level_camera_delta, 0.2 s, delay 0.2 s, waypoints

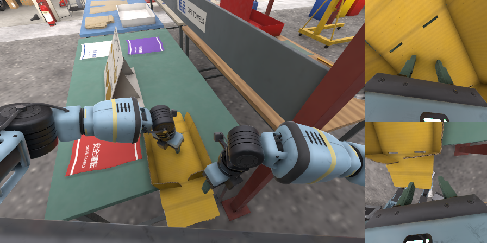R 98 506 193, -17 99 -2, 88 16 46, 60. L -46 579 375, 9 98 16, 86 0 -51, 50. Base. Camera 1395, 0 75 67, 100 0 0

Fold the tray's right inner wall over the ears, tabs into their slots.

R496504489514463492500 L500509525501500500500 B500500500
